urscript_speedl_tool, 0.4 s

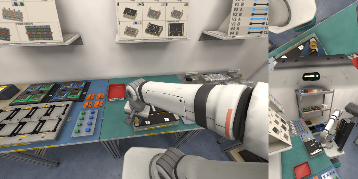R 14 448 238, 0 100 0, -95 0 31, 27. Base. Camera 549, 0 68 73, 100 0 0

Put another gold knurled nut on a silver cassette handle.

speedl(in_tool([-0.002, -0.001, 0.018, 0.00, 0.00, 0.00]), a=5)
rq_move(254)
set_base([0.000, 0.000, 0.000])
